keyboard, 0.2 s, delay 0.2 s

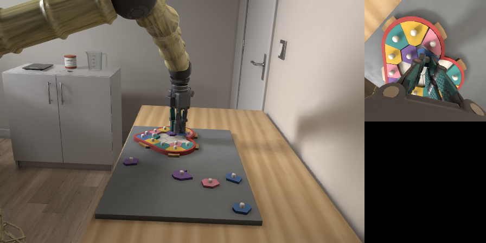R 3 442 1193, 0 100 0, 57 0 -82, 12. Base. Camera 1310, 1 33 94, 100 -4 0

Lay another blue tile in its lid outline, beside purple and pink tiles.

> f3 x12
